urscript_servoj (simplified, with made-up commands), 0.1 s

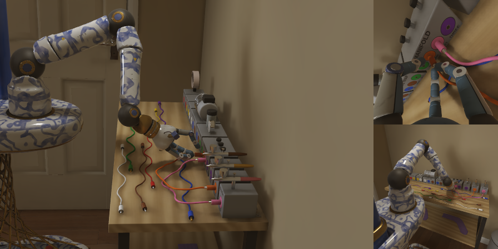R joints -11 60 -40 120 -35 -66 -140, 608 -137 41, 83 8 -55, -55 -3 -83, 15, tips 0 -32 147, 6 3 145, -8 2 147. Torso joints 532. Base. Camera 405 -1501 660, 13 93 -35, 99 -11 6
servoj([-0.1837, 1.0499, -0.7062, 2.0943, -0.6137, -1.1530, -2.4417])
rq_move(227)
set_thumb([0.000, -0.032, 0.147])
set_index([0.006, 0.003, 0.145])
set_middle([-0.008, 0.002, 0.147])
set_torso([0.532])
set_base([0.000, 0.000, 0.0000])

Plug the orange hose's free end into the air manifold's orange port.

servoj([-0.1397, 1.1341, -0.6478, 2.0792, -0.4516, -1.3385, -2.5412])
rq_move(254)
set_index([0.003, 0.002, 0.144])
set_middle([0.006, -0.002, 0.140])
set_base([0.000, 0.000, -0.0001])
